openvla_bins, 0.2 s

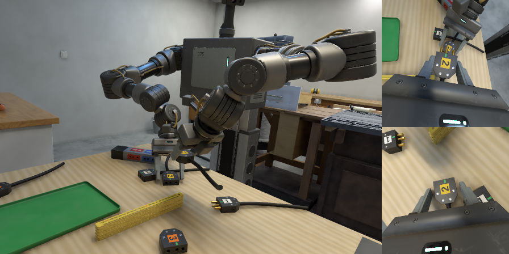R -66 157 810, 7 93 -36, -97 -2 -25, 66. L -19 74 695, -42 56 71, 84 -6 54, 49. Base. Camera 368, 8 -97 -24

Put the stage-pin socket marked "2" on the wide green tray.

128 128 128 128 128 128 61 128 128 128 128 128 128 91 128 128 128
